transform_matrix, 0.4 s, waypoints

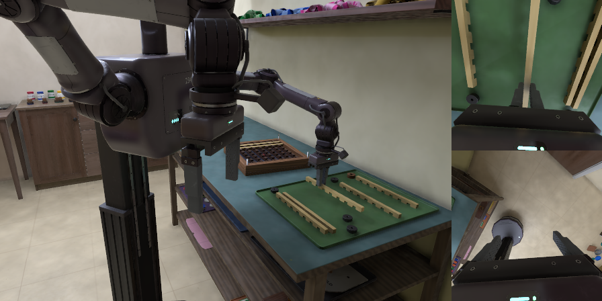R 433 -358 389, 0 0 -100, 0 -100 0, 110. L 484 438 68, 0 0 -100, -61 -79 -1, 12. Base. Camera 642 -752 608, -41 85 -34, 90 44 0
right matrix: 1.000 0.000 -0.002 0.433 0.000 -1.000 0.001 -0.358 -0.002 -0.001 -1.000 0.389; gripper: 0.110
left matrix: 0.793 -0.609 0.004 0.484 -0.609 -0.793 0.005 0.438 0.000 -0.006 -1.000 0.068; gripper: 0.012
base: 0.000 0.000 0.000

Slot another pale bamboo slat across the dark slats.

right matrix: 1.000 0.000 -0.003 0.433 0.000 -1.000 0.001 -0.359 -0.003 -0.001 -1.000 0.389
left matrix: 0.879 -0.477 0.001 0.421 -0.477 -0.879 -0.004 0.481 0.003 0.003 -1.000 0.121; gripper: 0.000
